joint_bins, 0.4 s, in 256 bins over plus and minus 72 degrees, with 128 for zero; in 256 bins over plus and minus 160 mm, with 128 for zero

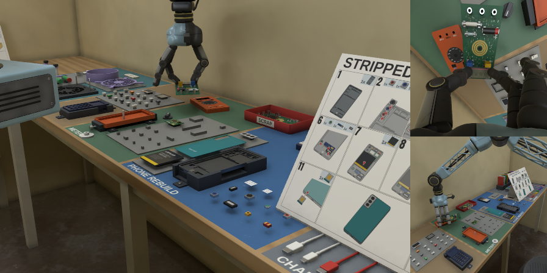R joints 4 57 23 72 -24 55 -104, 878 127 98, 1 -1 -100, -61 79 -1, 33, tips 0 -26 176, 30 97 176, 0 30 178, -30 95 176. Torso joints 509. Camera -325 -747 390, 79 53 -32, 55 -83 -2

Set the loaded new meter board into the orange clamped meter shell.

117 113 115 155 141 113 188 30 128 128 128 128 128 128 128 128 128 128 128 128 128
